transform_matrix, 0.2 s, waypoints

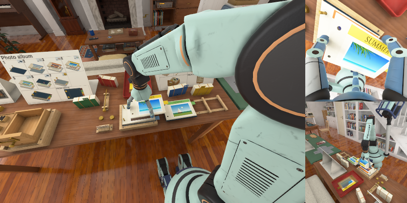R 360 194 950, -1 0 -100, -2 -100 0, 139, tips 0 -78 148, 66 37 147, -69 38 147. Base. Head -10 55. Camera 49 197 1421, 57 -10 -82, -17 -98 0
matrix: 1.000 -0.022 -0.013 0.360 -0.022 -1.000 -0.002 0.194 -0.013 0.003 -1.000 0.950; gripper: 0.139; thumb: 0.000 -0.078 0.148; index: 0.066 0.037 0.147; middle: -0.069 0.038 0.147
base: 0.000 0.000 0.000
head: -0.175 0.959

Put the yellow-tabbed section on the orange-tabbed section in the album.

matrix: 1.000 -0.022 -0.013 0.360 -0.022 -1.000 0.006 0.235 -0.014 -0.006 -1.000 0.947; gripper: 0.124; thumb: 0.000 -0.070 0.150; index: 0.052 0.030 0.150; middle: -0.056 0.032 0.151
